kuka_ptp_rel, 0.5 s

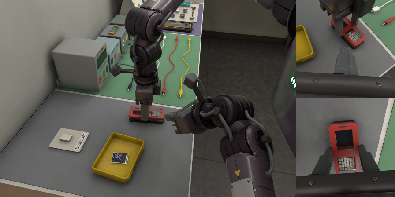R joints 102 60 -121 117 -69 -4 147, 397 -265 32, 0 0 -100, -4 -100 0, 47. L joints 29 14 -88 119 22 -69 28, 325 -187 86, 53 -55 -64, -72 -69 0, 0. Torso joints 697. Base. Camera 376 280 544, 2 -76 -65, -100 -4 1

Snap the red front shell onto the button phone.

R: PTP_REL {A1 -1.69, A2 -0.67, A3 -0.40, A4 -1.14, A5 1.53, A6 -1.02, A7 -0.55}
R: GRIP(37.4)
L: GRIP(0.3)
